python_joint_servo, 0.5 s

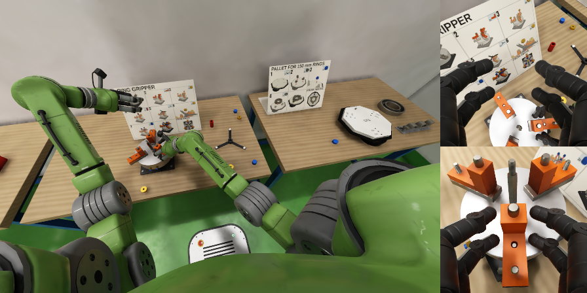R joints -31 -17 81 33 44 -59 69, 549 192 130, 41 68 -61, 86 -51 1, 36, tips 18 -26 146, 18 26 146, -18 26 146, -18 -26 146. L joints 20 2 82 47 81 -119 91, 639 228 350, 61 -47 -65, -61 -79 0, 45, tips 18 31 147, 18 -31 147, -18 -31 147, -18 31 147. Torso joints 752. Base. Camera 103 -13 737, 55 -12 -83, -21 -98 0
right.servo_j([-0.542, -0.303, 1.417, 0.569, 0.774, -1.037, 1.200])
right.gripper.move(0.036)
right.move_thumb(0.018, -0.026, 0.146)
right.move_index(0.018, 0.026, 0.146)
right.move_middle(-0.018, 0.026, 0.146)
right.move_ring(-0.018, -0.026, 0.146)
left.servo_j([0.346, 0.034, 1.437, 0.822, 1.410, -2.080, 1.587])
left.gripper.move(0.045)
left.move_thumb(0.018, 0.031, 0.147)
left.move_index(0.018, -0.031, 0.147)
left.move_middle(-0.018, -0.031, 0.147)
left.move_ring(-0.018, 0.031, 0.147)
torso.move(0.752)
base.move(0.000, 0.000, 0.000)

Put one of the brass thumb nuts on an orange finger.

right.servo_j([-0.540, -0.314, 1.453, 0.570, 0.774, -1.066, 1.222])
right.gripper.move(0.042)
right.move_thumb(0.018, -0.028, 0.146)
right.move_index(0.018, 0.030, 0.146)
right.move_middle(-0.018, 0.029, 0.146)
right.move_ring(-0.018, -0.029, 0.146)
left.servo_j([0.346, 0.012, 1.426, 0.840, 1.399, -2.062, 1.566])
left.gripper.move(0.046)
left.move_thumb(0.018, 0.032, 0.147)
torso.move(0.762)
